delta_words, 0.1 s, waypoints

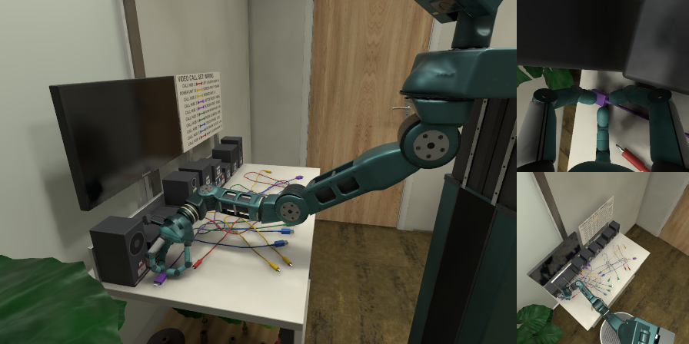R -266 521 630, -33 81 -48, 47 58 67, 21, tips 0 -19 137, 16 9 137, -16 9 137. Base. Camera 535, 0 35 94, 100 1 0

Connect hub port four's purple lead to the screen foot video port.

R left 1 down 6 near 1 tipaway 0 close 10t500505500i495497500m505497500
